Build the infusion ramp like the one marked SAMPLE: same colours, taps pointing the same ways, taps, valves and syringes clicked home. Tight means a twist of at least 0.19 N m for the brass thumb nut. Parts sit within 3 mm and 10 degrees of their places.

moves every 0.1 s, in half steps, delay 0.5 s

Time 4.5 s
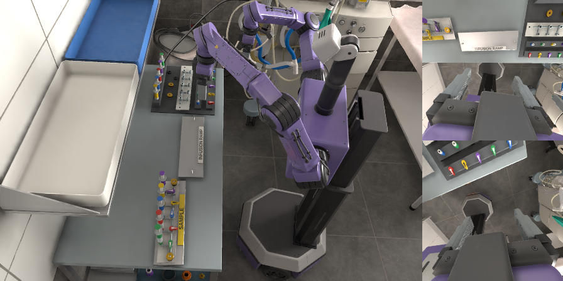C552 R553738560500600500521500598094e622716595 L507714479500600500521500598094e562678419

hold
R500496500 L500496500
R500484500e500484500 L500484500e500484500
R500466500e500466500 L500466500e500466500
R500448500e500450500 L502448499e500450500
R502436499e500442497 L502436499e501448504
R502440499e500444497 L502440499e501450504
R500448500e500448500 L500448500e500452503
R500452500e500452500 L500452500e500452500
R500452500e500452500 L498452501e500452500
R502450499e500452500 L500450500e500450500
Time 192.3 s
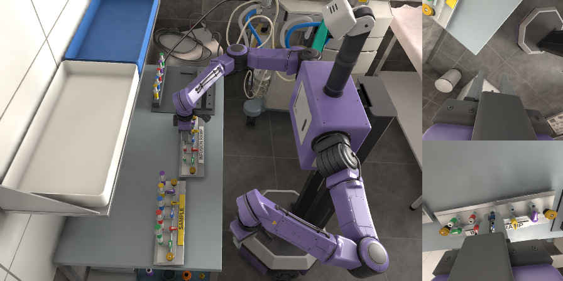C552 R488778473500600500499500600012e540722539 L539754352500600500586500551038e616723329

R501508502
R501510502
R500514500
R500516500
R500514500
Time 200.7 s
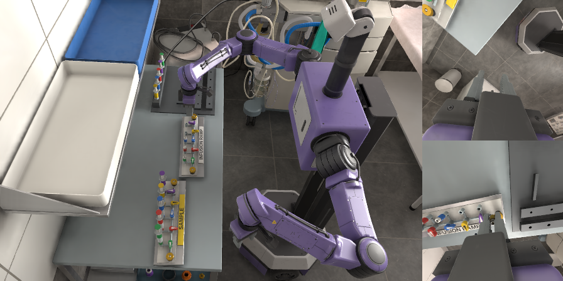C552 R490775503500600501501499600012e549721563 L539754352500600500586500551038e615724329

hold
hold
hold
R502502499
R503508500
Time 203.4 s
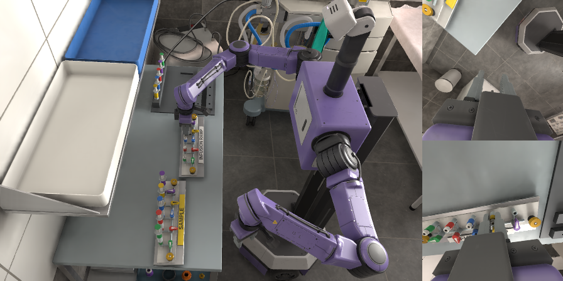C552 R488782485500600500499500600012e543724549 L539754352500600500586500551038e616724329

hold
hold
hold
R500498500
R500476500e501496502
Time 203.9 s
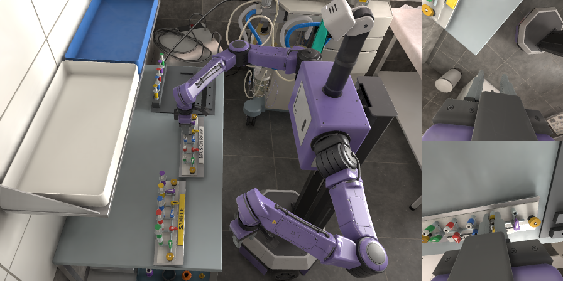C552 R488782485500600500499500600012e543724549 L539754352500600500586500551038e616724329

R502450506500500500506
R508440536
R511448573500502500500e526472563
R516470606e540490582
R517486623500502500500e551502588
R520498632e555500587
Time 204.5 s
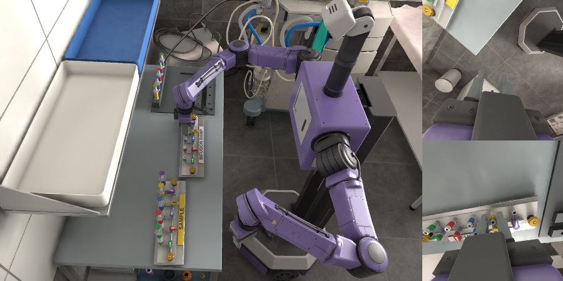C552 R487780485500600500499500600022e543723549 L539754352500600500586500551038e616724329

R520502632e564504585
R520504629502502499500e564502577
R520500629e565498568
R521504630e569498564
R521502630500502500500e569498557
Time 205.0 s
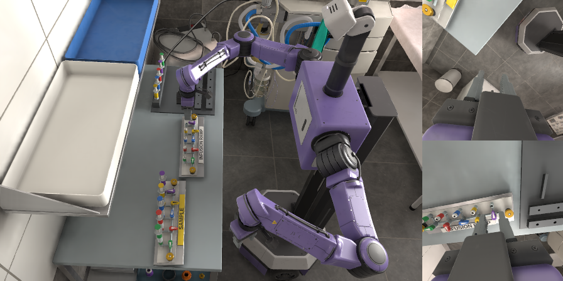C552 R490770501500600500500500600028e548719561 L539753352500600500586500551038e616723329

R520502629e568502550
R520502629500502500500e564500542
R520502629502502499500e561500537
R520502629
R520506626502502499500
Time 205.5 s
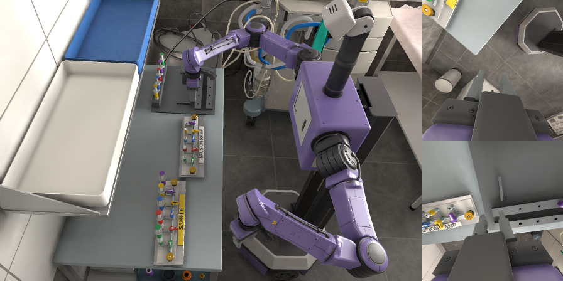C552 R494771530500600500501500600028e563719579 L539754352500600500586500551038e616724329

R518512617
R511528586500502500500
R507542550
R503536519
hold
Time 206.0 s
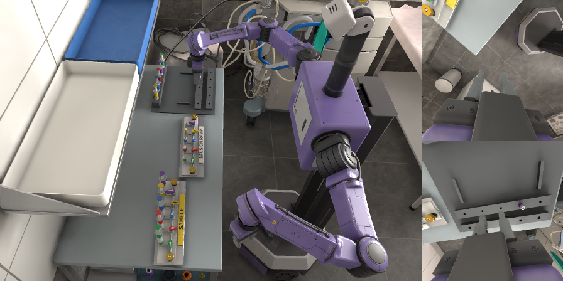C552 R498771559500600500502500600028e577719589 L539754352500600500586500551038e616724329

R500504500
hold
hold
R500516500
R497532500
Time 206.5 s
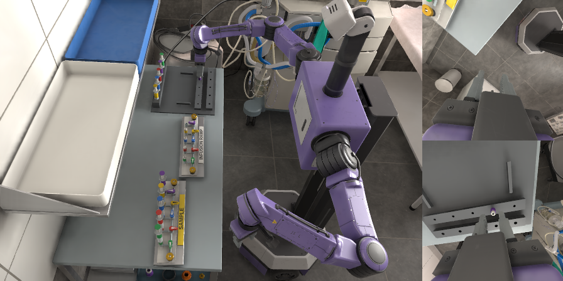C552 R501777577500600500503500600028e584719591 L539754352500600500586500551038e616724329

R497544500
R497540500
R500528500
hold
hold
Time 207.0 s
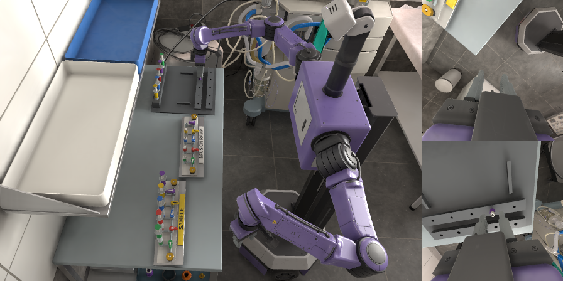C552 R501778577500600500503500600028e584720591 L539754352500600500586500551038e616724329

R501498502500500500472
hold
R500500500
hold
R500498500
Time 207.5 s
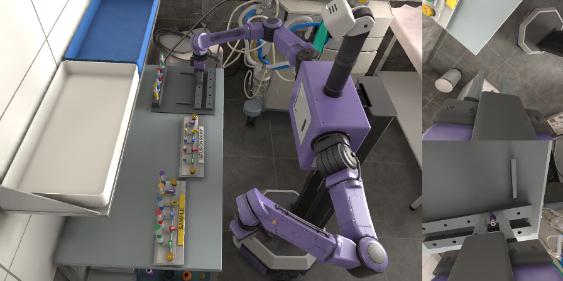C552 R501786577500600500503500600028e583721591 L539754352500600500586500551038e616724329

R500480500
R500462494e500500500
R495448470
R491450438
R485460407500498500500
R480472390
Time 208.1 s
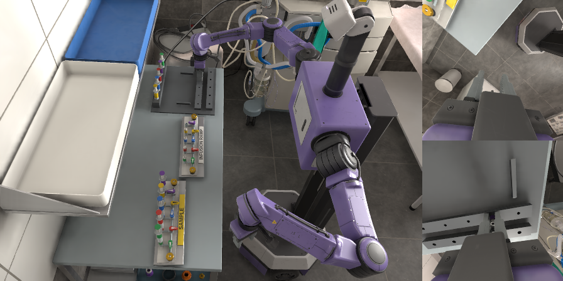C552 R501786577500600500503500600012e583721591 L539754352500600500586500551038e616724329

R478482381
R478486378500498500500e443502468
R480486380e441506464
R480486380500498500500e439506458
R480484380500498500500
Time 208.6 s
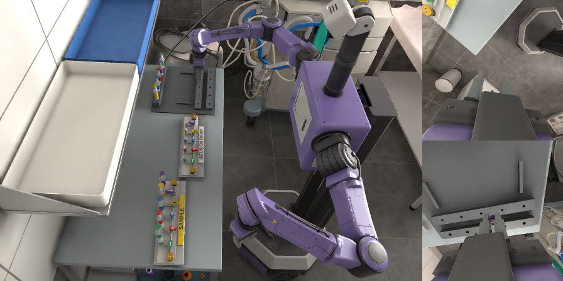C552 R499776568500600500503500600012e581720590 L539754352500600500586500551038e616724329

R480486380
R480486380498498501500e434492440
R478486381e440498438
R478486381497498500500e438494429
R479492382e443496425
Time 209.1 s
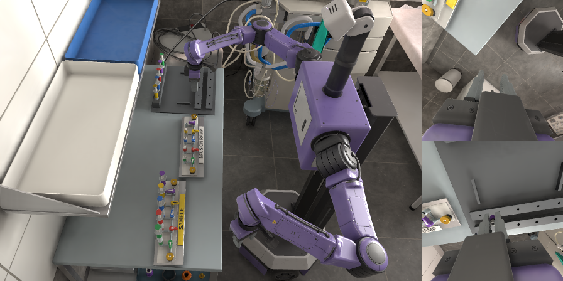C552 R495773541500600500502500600012e568720583 L539754352500600500586500551038e616724329

R483512398500498500500e453504432
R487532418e467518444
R493550453
R497552479498498501500
R499538496
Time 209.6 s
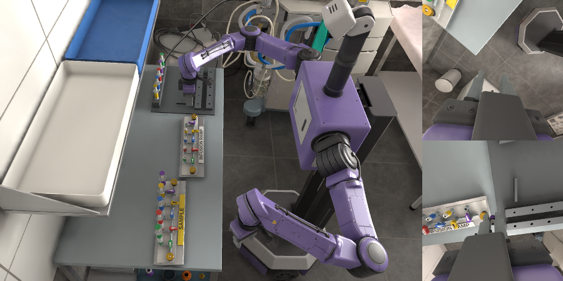C552 R490769514500600500501500600012e554719569 L539754352500600500586500551038e616724329

hold
hold
hold
R501502502
R500508503
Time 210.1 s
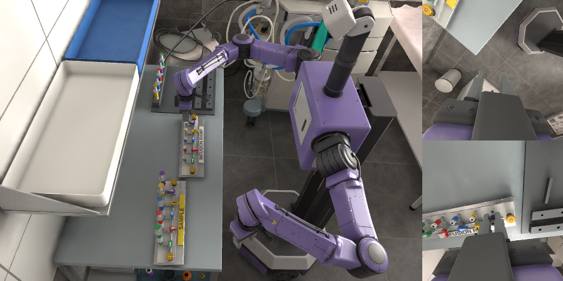C552 R487776498500600500499500600012e546722558 L539754352500600500586500551038e616724329

R500514503
R500518503
R501514502
hold
hold
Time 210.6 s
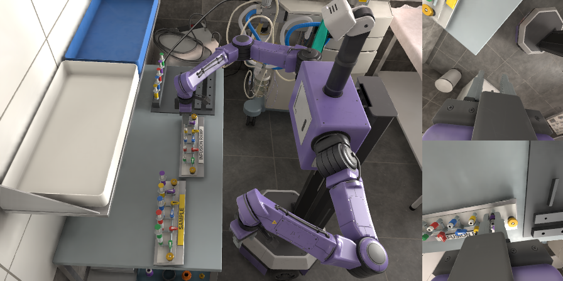C552 R487779498500600500499500600012e547723558 L539754352500600500586500551038e616724329

hold
R501528502
R501540502
R501542502e502526496
Re500518497
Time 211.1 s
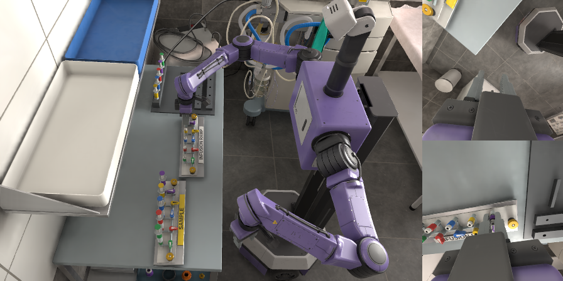C552 R487780498499600500499500600012e547724558 L539754352500600500586500551038e616724329

hold
hold
hold
R501528502
R501514502
R501500502
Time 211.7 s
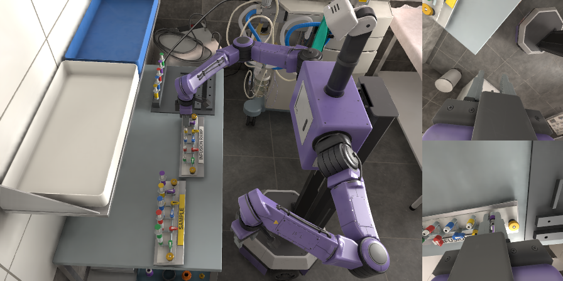C552 R487782498499600500499500600012e547725557 L540753352499600500586501551038e616724329

R501496502
hold
hold
hold
hold
R501496502500500500510
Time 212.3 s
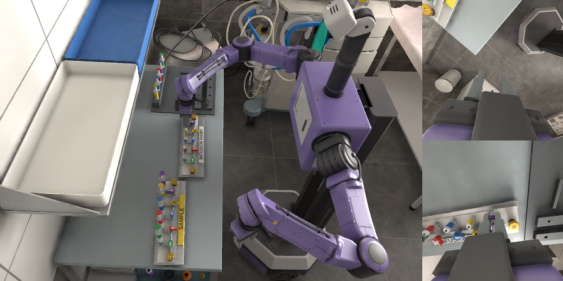C552 R487782498499600500499500600012e547724558 L539754352500600500586500551038e616724329

hold
hold
hold
R499496498
R499474498e499492498
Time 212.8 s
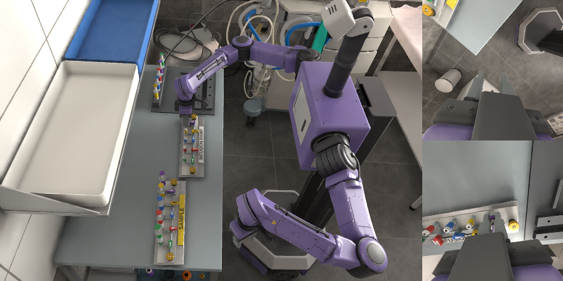C552 R487782498500600500499500600012e547724558 L539754352500600500586500551038e615724329

R498448504501500502510e500482503
R496432525501500507500
R488436553500500516500
R480458587500500527500e546494571
R473482612499500535500e564512585
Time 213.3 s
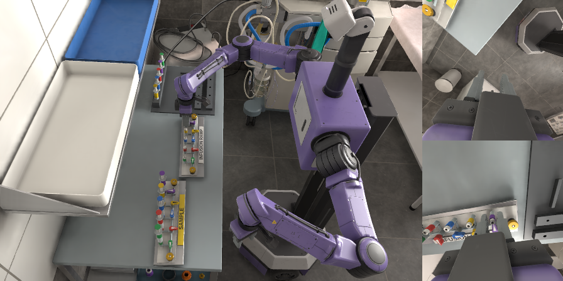C552 R487781498500600500499500600022e547724558 L539754352500600500586500551038e615724329

R471500624499500538500e574518587
R469504628500500540500e580514582
R469502626500500540500e583514573
R470502627500500540500e589512568
R470500627500500540500e585506558
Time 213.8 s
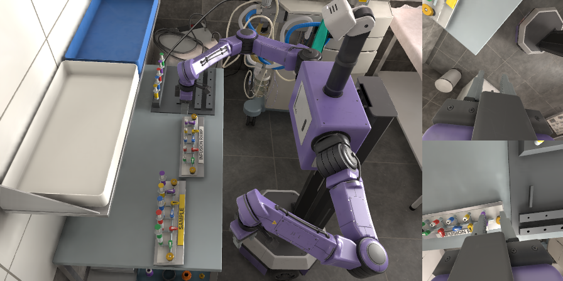C552 R485769508488599500499500600032e550719564 L539754352500600500586500551038e616724329

R470500627500500540500e585500551
R470500627500500540500e579498542
R470498627499500541500
R470498627500500543500
R472498626500500543500
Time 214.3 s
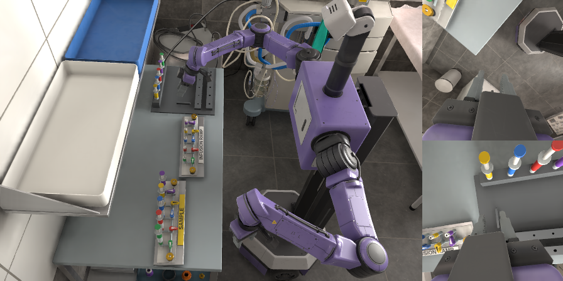C552 R478769537459591499499500600032e568723582 L539754352500600500586500551038e616724329

R472498626500500540500
R472498626500500540500
R468502618499500538500
R462508602498500534500
R456516568499500523500
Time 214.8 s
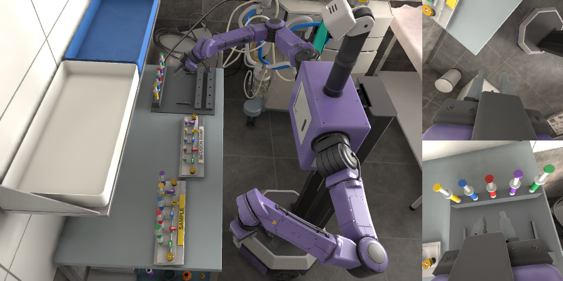C552 R471769565433574499499500600032e586722592 L539754352500600500586500551038e616724329

R454522532
R466518506
hold
hold
hold
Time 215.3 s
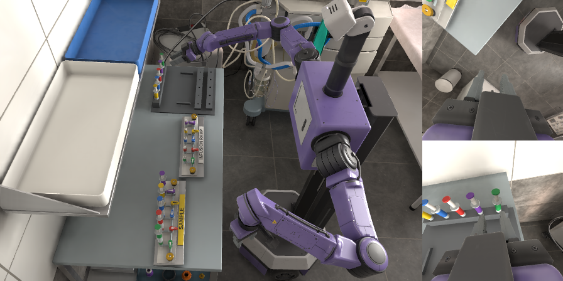C552 R464769591415552498498500600032e593722594 L539754352500600500586500551038e616724329

hold
R487508498e489516494
R476516497e479522489
R469520498e468522485
R469518501
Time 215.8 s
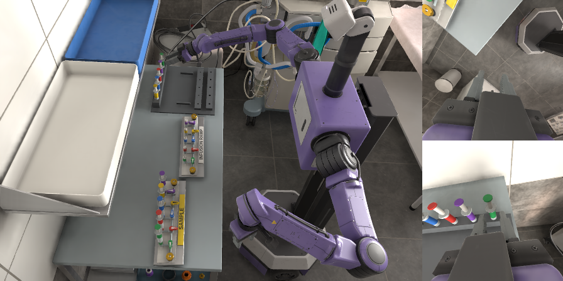C552 R458772593413550499498500600032e587724592 L539754352500600500586500551038e616724329

R472516501
R475514498
R483510499
hold
hold
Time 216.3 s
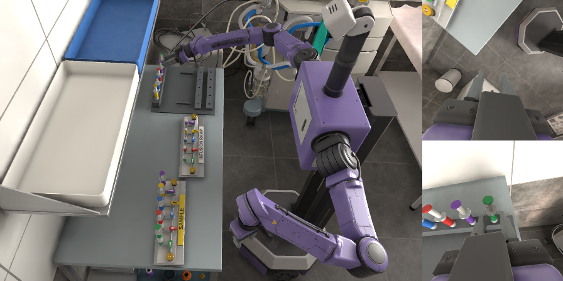C552 R454775593414550498498500600032e584727591 L539754352500600500586500551038e616724329

R501500502500500500468
hold
hold
hold
R500496500
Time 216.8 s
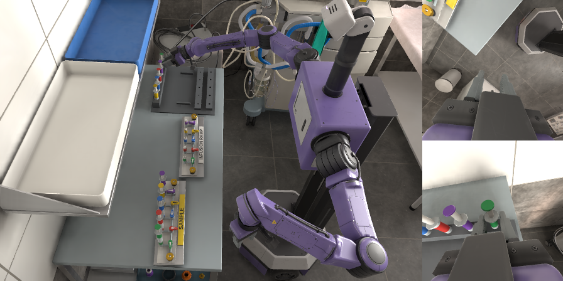C552 R450777593413550498498500600032e579729588 L539754352500600500586500551038e616724329

R500482500
R498462501
R500444500
R504432499
R531426496500498500500
R559424491
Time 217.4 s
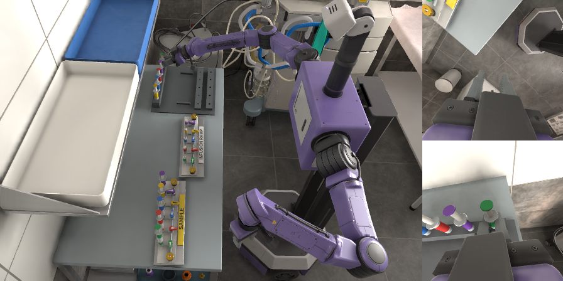C552 R450777593414550498498500600015e579729588 L539754352500600500586500551038e616724329

R572442455500496500500
R567466415500494500500
R547486381
R531498369500494500500
R520502362
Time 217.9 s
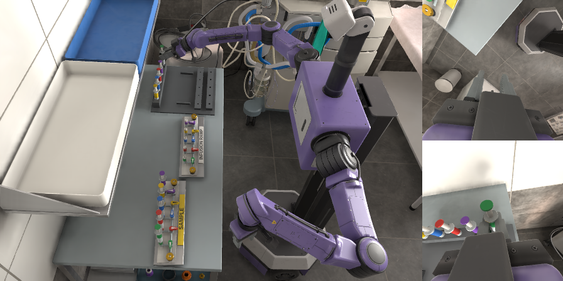C552 R453763593414550498498500600015e582725590 L539754352500600500586500551038e616724329

R520504362500496500500e485512495
R522500364498496501500e476520491
R523502365498494501500
R521500367
R520502365500496500500
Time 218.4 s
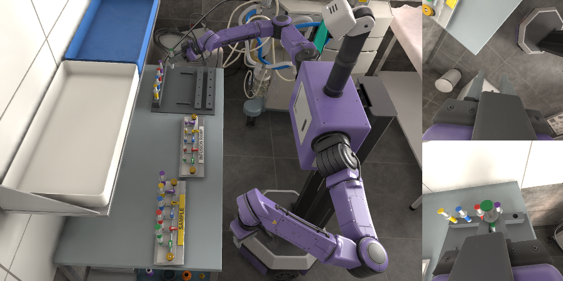C552 R465757572414550496495500600015e594720595 L539754352500600500586500551038e616724329

R520500365500496500500
R520500365499496498500
R521500367499494498500e436534463
R521500367
R520502368500496500500
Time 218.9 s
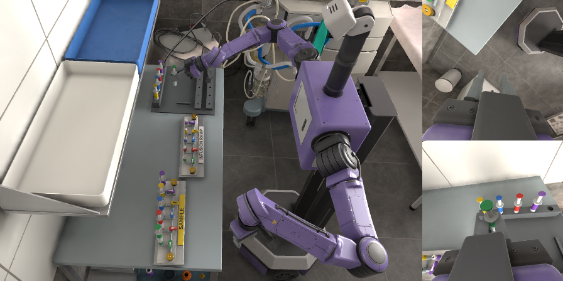C552 R470758542413549493492500600015e588723593 L539754352500600500586500551038e616724329

R521502367500496500500
R521502367500496500500e427536429
R521500367500494500500e430538420
R521500367
R521500367500496500500
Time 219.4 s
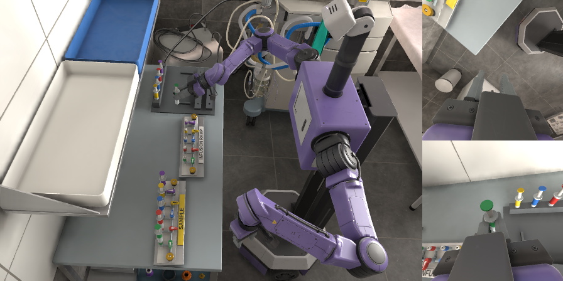C552 R475758512414550490488500599015e575730586 L539754352500600500586500551038e616724329

R521502367501496502500e440528398
R521500367500496500500e447526395
R523502368500496500500e456524389
R521504375500496500500e465516393
R516518403e478514418
